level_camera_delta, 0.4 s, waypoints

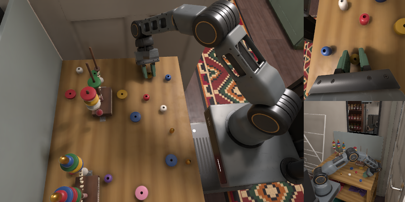R 30 693 471, 19 71 -68, -96 1 -27, 26. Base. Camera 716, 5 90 44, 100 -6 0

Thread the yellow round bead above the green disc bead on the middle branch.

R490463491500510500474 B500500500
